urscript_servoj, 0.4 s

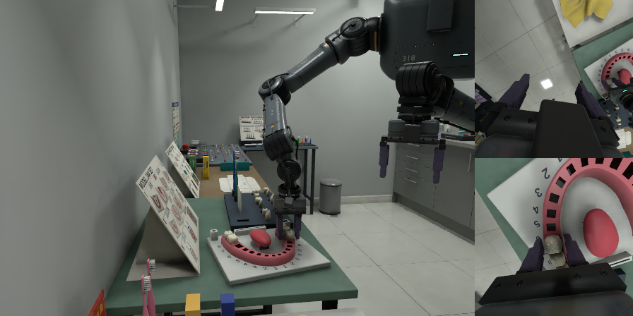R joints 34 50 -71 81 -56 -27 -105, 383 -346 55, -1 0 -100, 52 -85 0, 42. L joints 23 -10 -37 91 15 -115 24, 462 -33 299, 0 0 -100, 0 -100 0, 94. Torso joints 679. Base. Camera 1256 -12 467, -85 -50 -18, -51 86 -1
servoj([0.5928, 0.8790, -1.2380, 1.4125, -0.9829, -0.4703, -1.8341]) # right
rq_move(141) # right
servoj([0.3953, -0.1702, -0.6510, 1.5827, 0.2590, -2.0112, 0.4268]) # left
rq_move(0) # left
set_torso([0.679])
set_base([0.000, 0.000, 0.0000])

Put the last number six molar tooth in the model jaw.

servoj([0.6093, 0.9259, -1.2167, 1.5049, -1.0480, -0.4795, -1.7720]) # right
set_base([0.000, 0.000, 0.0001])
